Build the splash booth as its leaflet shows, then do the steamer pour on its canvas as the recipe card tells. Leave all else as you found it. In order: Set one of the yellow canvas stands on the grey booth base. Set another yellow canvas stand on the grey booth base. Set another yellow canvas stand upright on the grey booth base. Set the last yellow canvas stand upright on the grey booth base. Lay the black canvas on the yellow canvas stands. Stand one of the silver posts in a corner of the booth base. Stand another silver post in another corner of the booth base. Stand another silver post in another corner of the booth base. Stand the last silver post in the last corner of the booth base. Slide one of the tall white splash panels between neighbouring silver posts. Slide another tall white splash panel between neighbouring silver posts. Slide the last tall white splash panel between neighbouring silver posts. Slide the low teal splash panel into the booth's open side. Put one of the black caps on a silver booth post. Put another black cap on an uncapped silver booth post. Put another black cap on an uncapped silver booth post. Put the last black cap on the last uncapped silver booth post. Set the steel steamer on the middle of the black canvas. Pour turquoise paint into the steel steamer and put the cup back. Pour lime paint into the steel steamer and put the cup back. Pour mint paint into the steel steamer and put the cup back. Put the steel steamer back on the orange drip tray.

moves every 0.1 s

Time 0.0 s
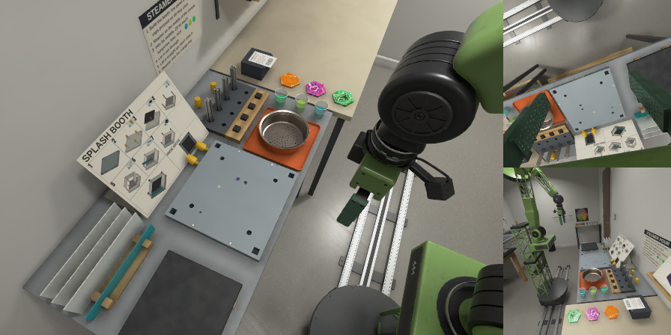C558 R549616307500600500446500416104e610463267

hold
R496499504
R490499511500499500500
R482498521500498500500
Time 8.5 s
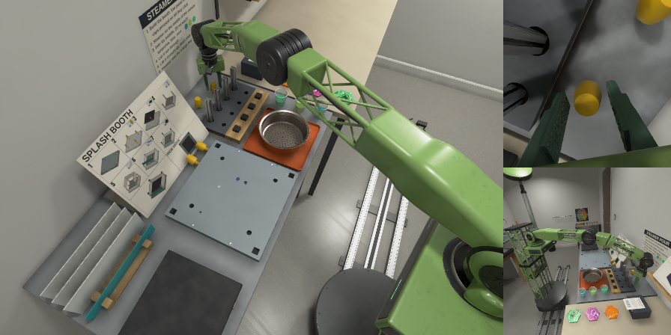C558 R461730497505599484404500471047e525629421

hold
R500499500
R500500500500500500460
R500501500500500500460
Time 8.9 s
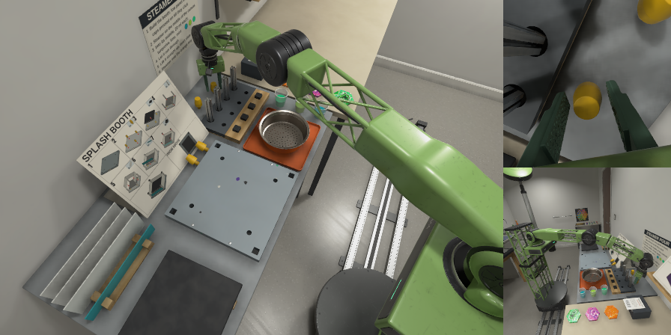C558 R461731497505599484404500471047e525629421

R500500500500500500460
R500500500500500500462
hold
hold
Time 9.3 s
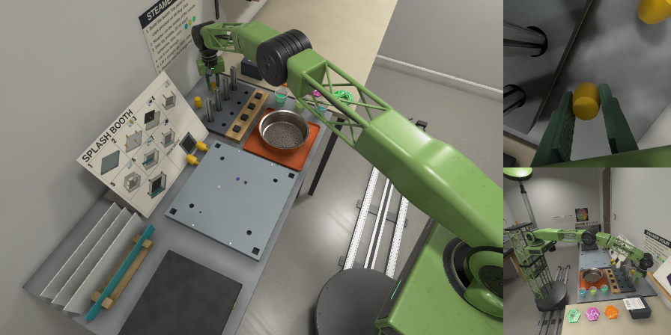C558 R461731497505599484404500471029e525629421

hold
hold
R500490501
R499480500
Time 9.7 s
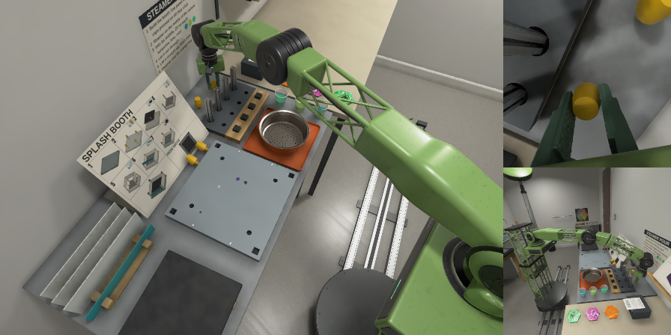C558 R461728497505599484404500471029e525628421

R497471493
R493467483
R490460472
R488455464
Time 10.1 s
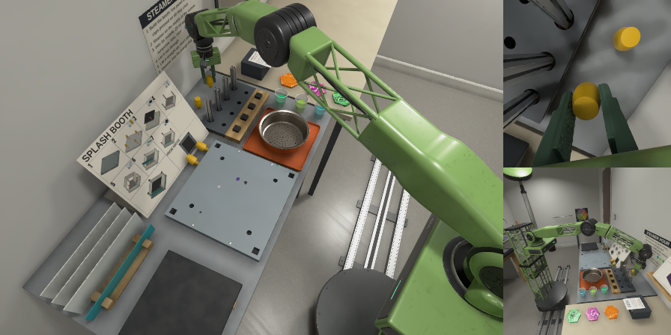C558 R458714489505599484404500471029e523610418

R487452460
R486451458
R486454455
R487457452
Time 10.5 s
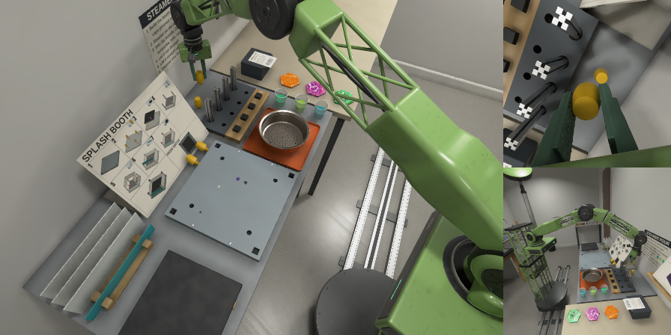C558 R452694470505599484404500471029e519582406

R488462448
R490468444
R491476440
R492482438
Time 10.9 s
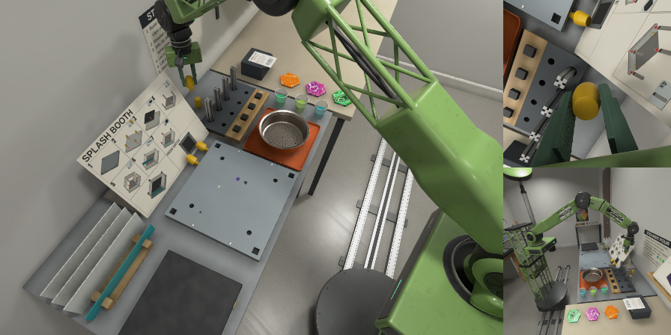C558 R448682449505599484404500471029e517560391

R494489436
R496495435
R498502435
R500508436
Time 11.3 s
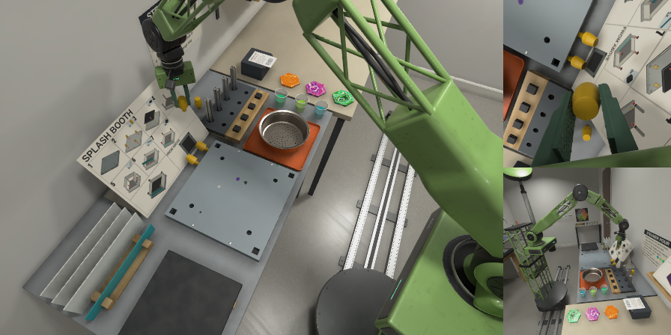C558 R445680421505599484404500471029e514546376

R501514437
R502520438
R504526440
R506531443
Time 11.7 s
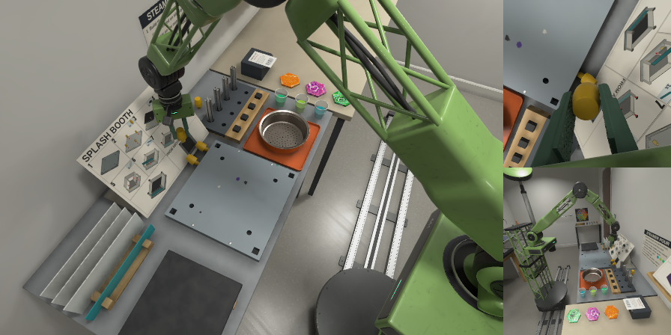C558 R447690392505599484404500471029e509541363

R508535446
R509539449
R509541450
R509542452
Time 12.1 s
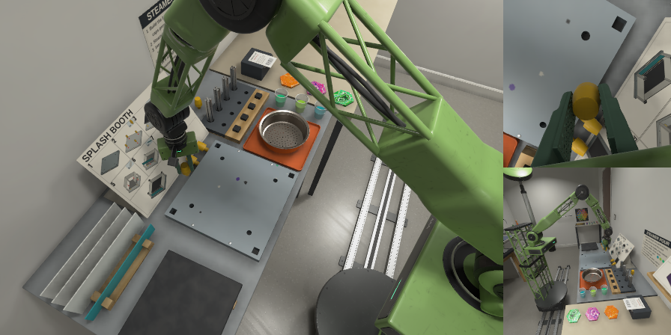C558 R450707370505599484404500471029e501545354

R509539455
R508535460
R506525470
R504516480
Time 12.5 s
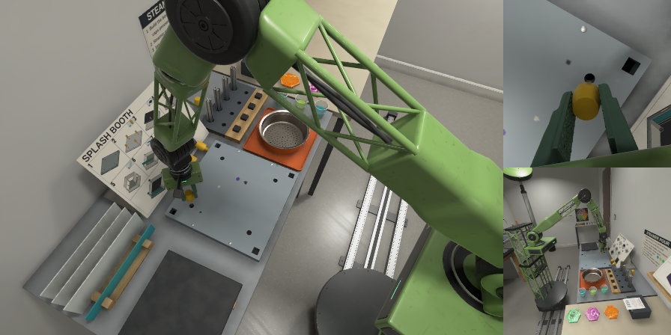C558 R453720354505599484404500471029e493551346

R503508490
hold
hold
hold
hold
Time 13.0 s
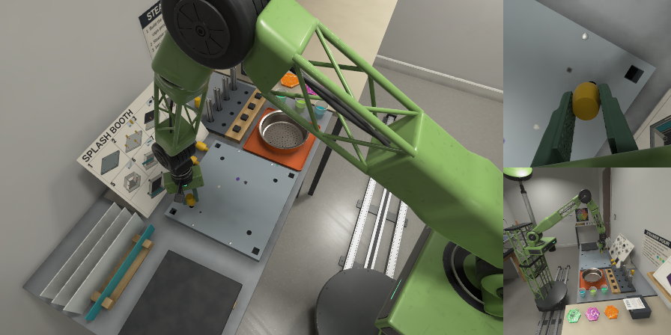C558 R453721353505599484404500471029e491553345

hold
R499500500
R499500499
hold
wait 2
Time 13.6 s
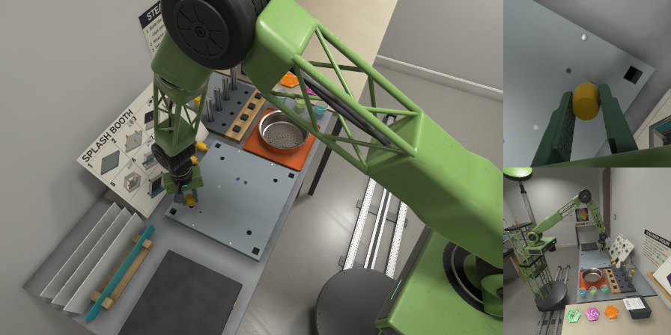C558 R453721352505599484404500471029e491553345

R499506500
R498511500501500499500
R498515500
R499514500
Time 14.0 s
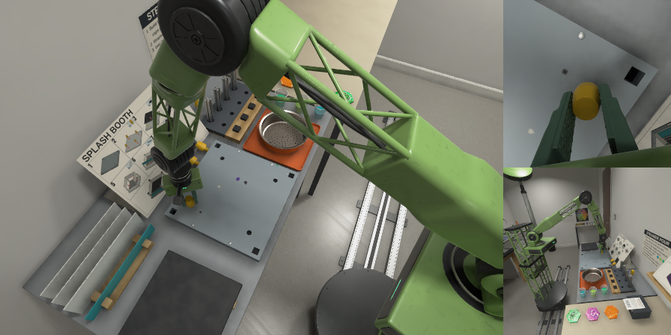C558 R452725353506599484404501472029e489556345

R500514500
R500513500
R500507500
hold
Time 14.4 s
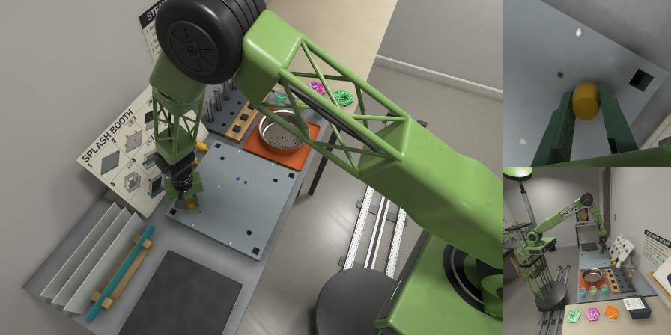C558 R452730353506599484404501471029e487560346

hold
R500501500
hold
hold
R500502500
hold
hold
R500500500
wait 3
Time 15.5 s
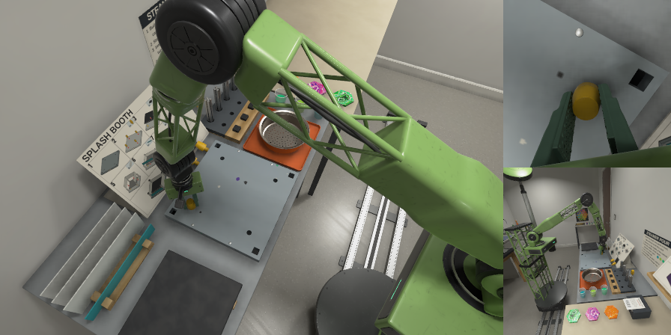C558 R452730353506599484404501471029e487560346

R500500500500500500515
hold
hold
hold
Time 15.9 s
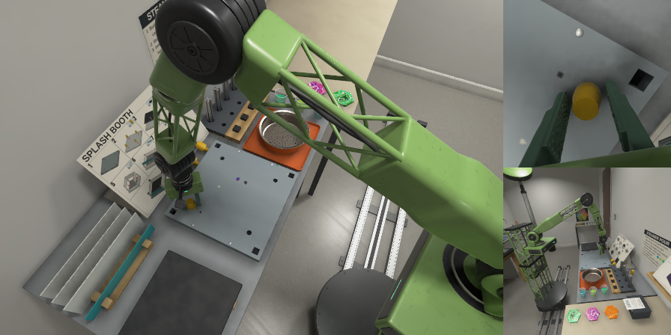C558 R452730353506599484404501471044e487560346

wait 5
R500499500
hold
hold
hold
R500493501
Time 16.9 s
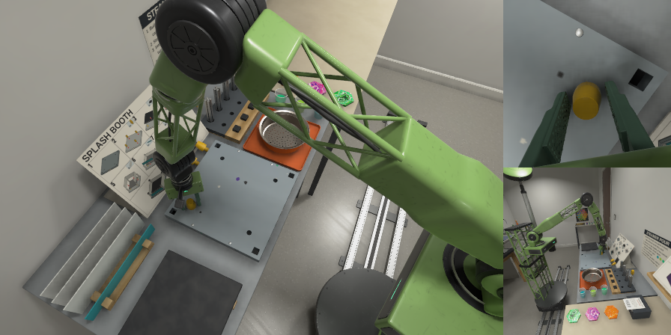C558 R452730353506599484404501471044e488560346

R500483502500500500503
R499471507
R498462513499501500500
R499456524498503500500
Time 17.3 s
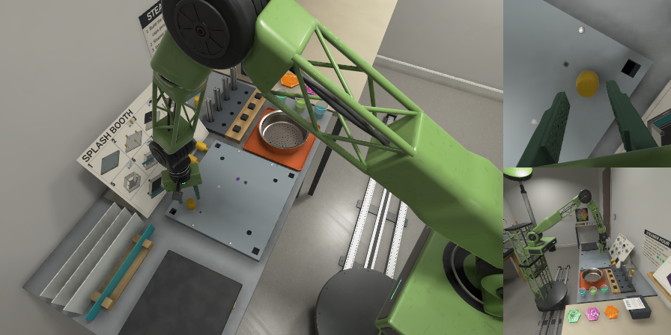C558 R452721355506599484404501472047e493551346

R498453534498504500500
R498452538499504499500
R498452538499503499500
R497452540498503500500
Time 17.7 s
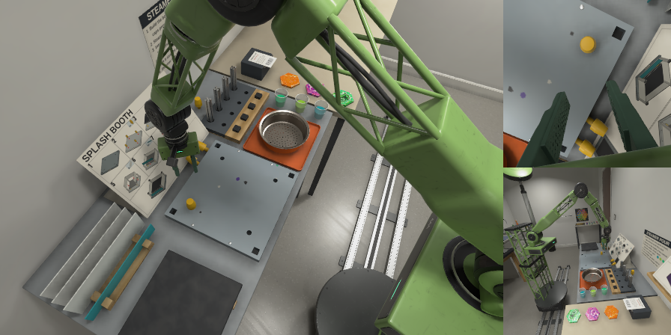C558 R451698371505598482403501477047e504539352

R497456543498504500500
R497461547498505500500
R497466550498505500500
R497472555497506500500
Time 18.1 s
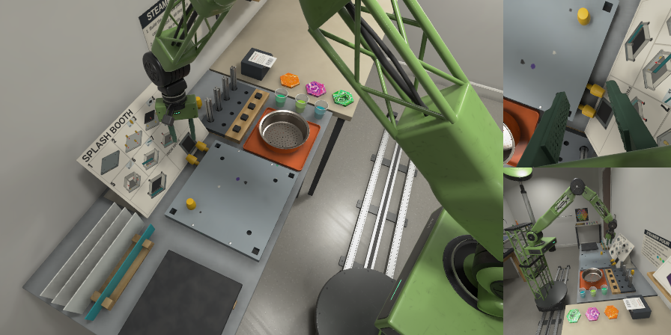C558 R450681390503598478401500484047e514534361

R496479557497506500500
R496486559498506500500
R496492560498506500500
R496497561497506500500
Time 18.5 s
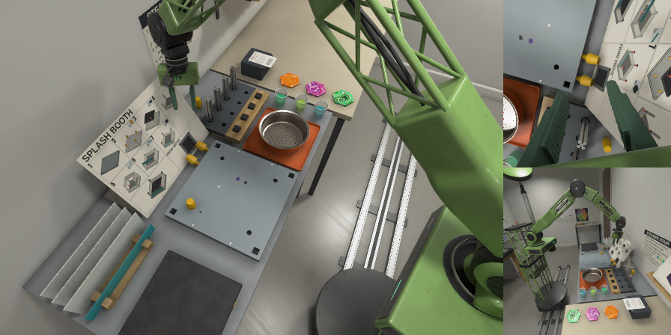C558 R449674412502597475400500492047e518540375

R496501562497506500500
R496504561498506500500
R496507561498506500500
R496515559498506500500
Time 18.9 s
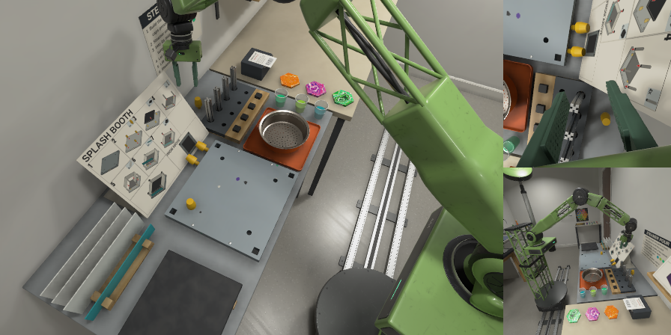C558 R448674439500596471400500501047e520556391

R496525556498505500500
R495536550498505500500
R496544544498505501500
R497552534499504501500
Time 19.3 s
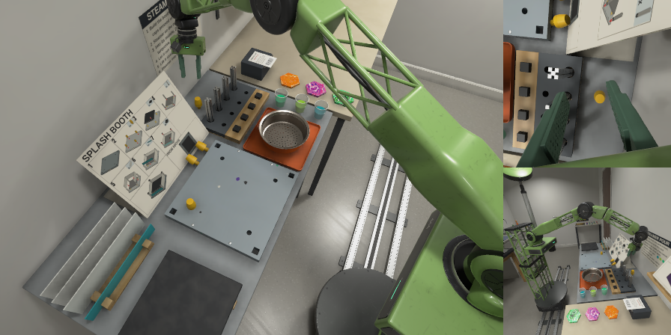C558 R447687464497594467400500509047e520582406

R498556526
R498555519500502500500
R498549514
R498536509500501501500
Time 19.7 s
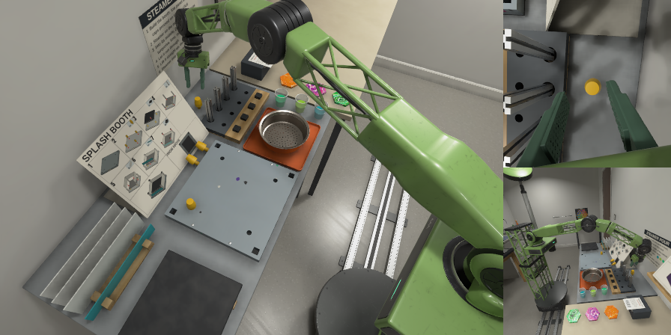C558 R446709473496594466401500512047e519606413

R499523506
R500511503
R500504501
hold
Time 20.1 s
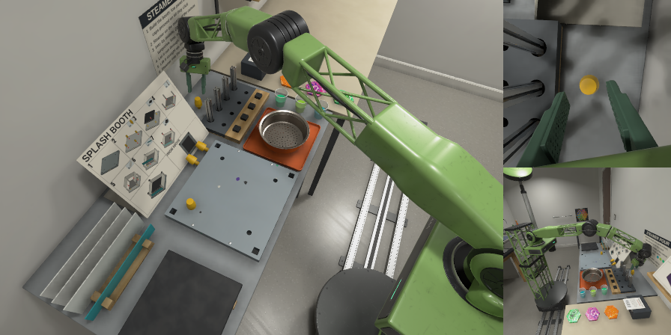C558 R446716475495594466401500512047e519613415

hold
R500506499
R500513498
R499520497
